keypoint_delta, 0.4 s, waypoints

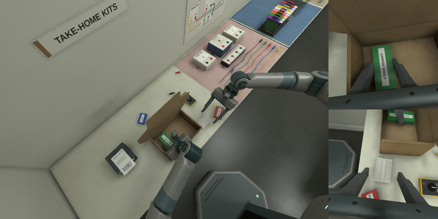R 223 809 331, -40 85 -34, -65 0 76, 81. L -16 842 189, -36 86 37, 71 0 71, 54. Base. Camera 867, -5 90 42, 100 5 0

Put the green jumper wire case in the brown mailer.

R493513495 L500503500509500510491500491 B500500500
